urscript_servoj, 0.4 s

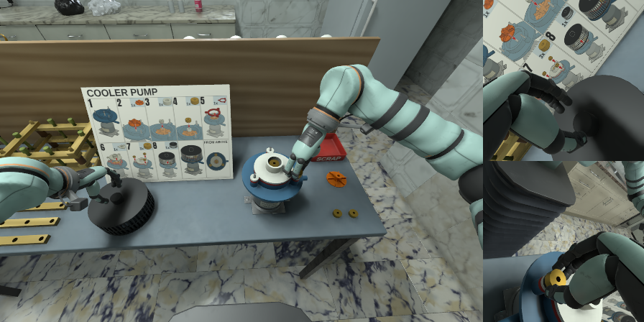R joints 67 56 -44 99 -102 113 72, 432 -152 181, 0 0 -100, -62 78 0, 16, tips 12 25 104, 20 54 105, 5 53 105. L joints 13 72 -8 126 76 -78 56, 441 330 103, 0 0 -100, -99 17 0, 36, tips 13 -15 104, 20 -63 105, 5 -63 105. Torso joints 230. Base. Head -2 41. Camera 151 -3 551, 65 -3 -76, -4 -100 1
servoj([1.1696, 0.9702, -0.7704, 1.7283, -1.7807, 1.9796, 1.2504]) # right
rq_move(203) # right
set_thumb([0.012, 0.025, 0.104]) # right
set_index([0.020, 0.054, 0.105]) # right
set_middle([0.005, 0.053, 0.105]) # right
servoj([0.2219, 1.2639, -0.1346, 2.2035, 1.3253, -1.3640, 0.9756]) # left
rq_move(141) # left
set_thumb([0.013, -0.015, 0.104]) # left
set_index([0.020, -0.063, 0.105]) # left
set_middle([0.005, -0.063, 0.105]) # left
set_torso([0.230])
set_base([0.000, 0.000, 0.0000])
set_head([-0.0410, 0.7168])

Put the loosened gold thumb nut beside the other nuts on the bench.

servoj([1.5686, 0.8747, -1.2787, 1.5574, -1.8521, 2.3600, 0.2165]) # right
rq_move(249) # right
set_thumb([0.014, 0.042, 0.098]) # right
set_index([0.018, 0.047, 0.103]) # right
set_middle([0.005, 0.047, 0.103]) # right
servoj([0.2174, 1.2654, -0.1309, 2.2060, 1.3255, -1.3617, 0.9749]) # left
set_index([0.020, -0.064, 0.105]) # left
